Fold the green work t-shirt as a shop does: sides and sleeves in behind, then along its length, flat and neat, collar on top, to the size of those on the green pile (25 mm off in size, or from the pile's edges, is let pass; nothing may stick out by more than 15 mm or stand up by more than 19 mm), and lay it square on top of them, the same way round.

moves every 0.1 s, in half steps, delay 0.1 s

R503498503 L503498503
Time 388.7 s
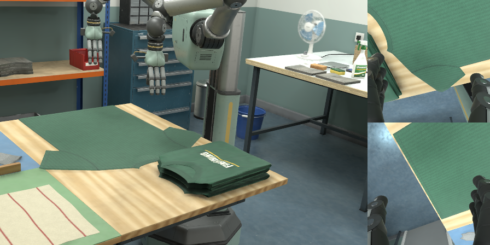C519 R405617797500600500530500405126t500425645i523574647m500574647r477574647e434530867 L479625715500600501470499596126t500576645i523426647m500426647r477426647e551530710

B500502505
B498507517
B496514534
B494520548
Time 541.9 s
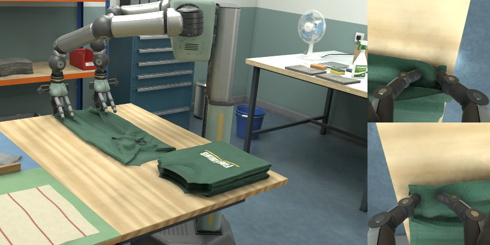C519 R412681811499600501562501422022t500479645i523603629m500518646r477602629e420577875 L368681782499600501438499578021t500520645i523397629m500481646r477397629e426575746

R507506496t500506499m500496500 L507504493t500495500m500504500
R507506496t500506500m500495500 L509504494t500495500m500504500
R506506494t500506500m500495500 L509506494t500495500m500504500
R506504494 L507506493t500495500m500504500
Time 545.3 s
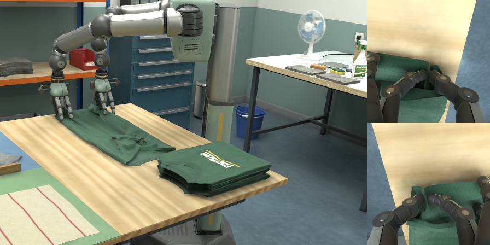C519 R413679809500600501562501422002t500486644i523578645m500505645r477578645e420577874 L370680780500600501438499578000t500508645i523420645m500490647r477416643e425573742

R504444493e493444496 L507442490r500504502
R507442490e493438487 L509440489r500505502
R510440487e494438486 L510440484
R513440484e496444487 L511440483r500503501
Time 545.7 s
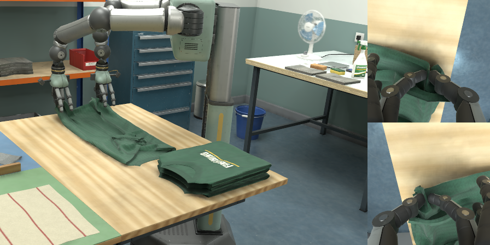C519 R414668808499600501562501422002t500486644i523578645m500505645r477578645e418566873 L370668779500600501438499578000t500508645i523420645m500490647r477419644e425565736

R514442483e499444487 L516442479r500502501
R514442480e500444483 L517440477
R517444477e503448477 L521442476
R520444475499500499500e507438473 L521442473
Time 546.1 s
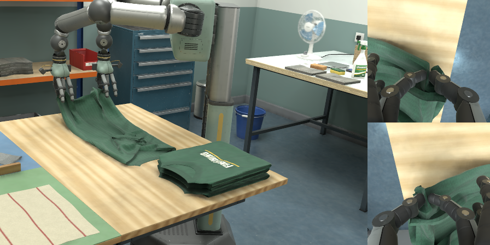C519 R416656804499600501562501422002t500486644i523578645m500505645r477578645e418553870 L373656774499600501438499578000t500508645i523420645m500490647r477422645e426556728

R521446473e507446476 L523446469500500497500
R523448472e506462477 L524446468e513460468
R524452470 L527452468e517454466
R527452468e507464470 L528452463e520458463
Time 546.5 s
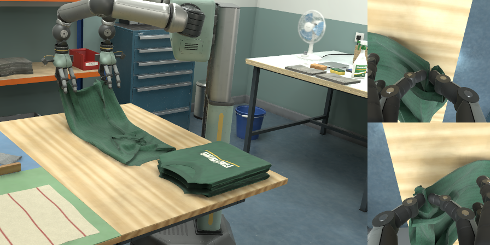C519 R421644798500600500562500422002t500486644i523578645m500505645r477578645e420542865 L377644768500600501438500578000t500508645i523420645m500490647r477422645e428547718

R530452465e513450465 L531452461
R531456463e513458465 L533458459e524466459
R530458462e510472468 L534460458e528458463
R530464465e507482470 L531464461e527464465
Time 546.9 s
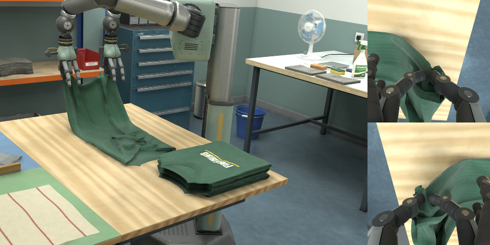C519 R426634791500600500563500422002t500486644i523578645m500505645r477578645e422532858 L384634759500600500437500578000t500508645i523420645m500490647r477422645e434538708

R526470469e506486472 L528470466
R520478475e504490479 L524478473
R516486485e503494486 L517486480
R510492493 L510492490
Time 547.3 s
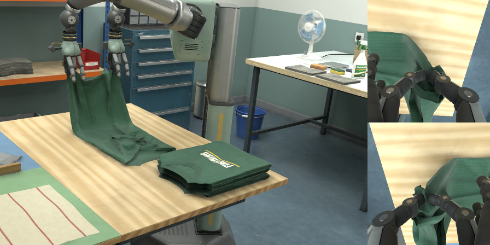C519 R432627784500600501562500422002t500486644i523578645m500505645r477578645e424529851 L389628751500600500437500578000t500508645i523420645m500490647r477422645e439532700

R504496499 L504494499
hold
hold
hold
